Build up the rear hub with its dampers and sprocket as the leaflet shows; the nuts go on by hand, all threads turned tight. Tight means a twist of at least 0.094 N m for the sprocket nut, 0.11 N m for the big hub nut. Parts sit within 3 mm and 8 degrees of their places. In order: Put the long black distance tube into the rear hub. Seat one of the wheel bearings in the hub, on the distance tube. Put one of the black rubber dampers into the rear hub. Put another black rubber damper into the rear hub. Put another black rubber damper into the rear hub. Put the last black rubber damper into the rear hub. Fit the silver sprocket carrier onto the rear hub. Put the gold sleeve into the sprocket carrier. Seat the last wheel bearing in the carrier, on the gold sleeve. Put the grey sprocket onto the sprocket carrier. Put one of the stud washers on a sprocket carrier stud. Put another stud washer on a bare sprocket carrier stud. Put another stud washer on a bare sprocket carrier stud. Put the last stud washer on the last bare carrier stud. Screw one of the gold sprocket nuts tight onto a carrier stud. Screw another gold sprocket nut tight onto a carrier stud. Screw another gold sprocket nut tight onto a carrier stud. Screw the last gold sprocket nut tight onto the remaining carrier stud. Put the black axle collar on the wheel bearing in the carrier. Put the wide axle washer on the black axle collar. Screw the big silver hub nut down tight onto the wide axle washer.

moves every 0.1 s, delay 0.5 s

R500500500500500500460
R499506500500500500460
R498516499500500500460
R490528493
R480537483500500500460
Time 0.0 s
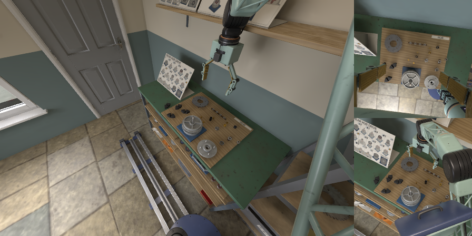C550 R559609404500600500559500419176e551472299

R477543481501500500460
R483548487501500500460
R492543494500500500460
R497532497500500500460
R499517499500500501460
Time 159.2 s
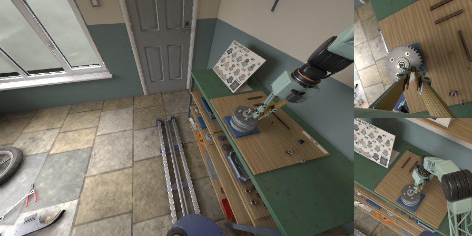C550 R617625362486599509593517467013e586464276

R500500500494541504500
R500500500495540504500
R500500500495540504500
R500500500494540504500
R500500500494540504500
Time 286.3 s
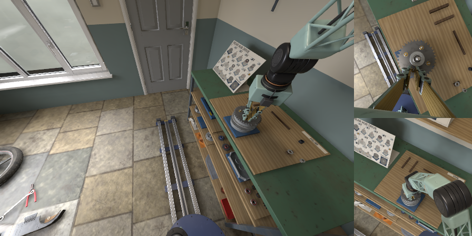C550 R599625358510598514594495466013e566455269

R500500500504540506500
R500500500504539506500
R500500500504539506500
R500501500505540506500
R500500500505540505500
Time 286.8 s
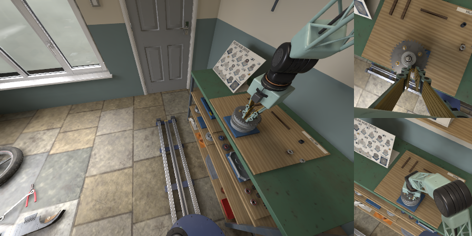C550 R599625358510599514539509408013e566455269

R500500500504540506500
R500500501504539506500
R500500500504538506500
R500500500503531505500
R500500500502523504506
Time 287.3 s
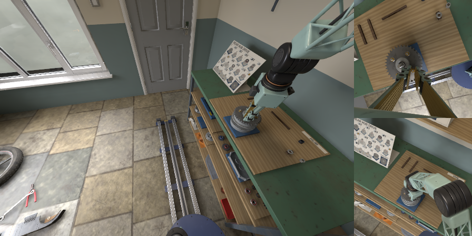C550 R599625358510598515465517408013e566455269

R500500500501512502500
hold
hold
hold
hold
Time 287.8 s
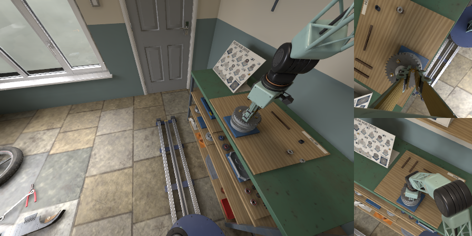C550 R599625358509599514414515451013e566455269

R500500500499488498500
R500500500498476496500
R500500500497467495500
R500500501496463494500
R500500501496461494500
R500500500496460494500
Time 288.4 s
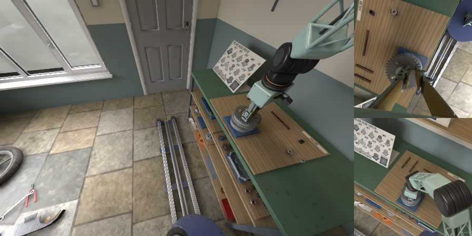C550 R599625358509599514412515455019e566455269

R501500499496460494500
R500500500496460495500
R500500500496461495500
R500500500496460494500
R500500500496460494500
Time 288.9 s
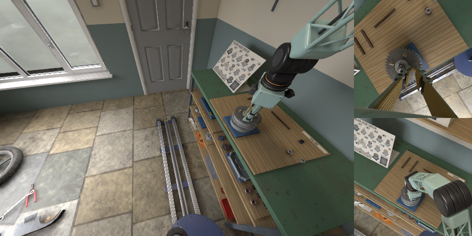C550 R599625358510598514460517410019e566455269

R500500500496461494500
R500500500496461494500
R499500500496460494500
R500500500496460494500
R500500500496460494500
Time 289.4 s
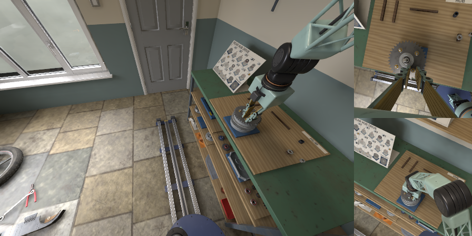C550 R599625358510598515534510407019e566455269

R500500500496460494500
R500500500496461494500
R500500500496460495500
R500500500496460495500
R500500500496461494500
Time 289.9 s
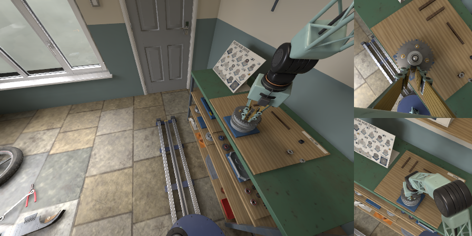C550 R599625358510598514589498455019e566455269

R500500500496461494500
R500500500496460494500
R500500500496460494500
R500500500496461494500
R500500500496461494500
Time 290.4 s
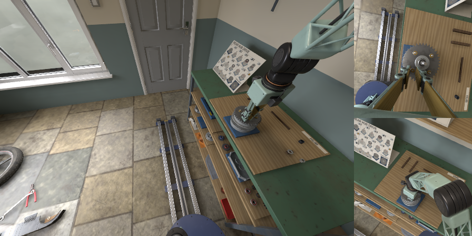C550 R599625358509599514595487528019e566455269

R500500500496460495500
R500500500496460495500
R501500500496460494500
R500500500497461494500
R500500500497461494500
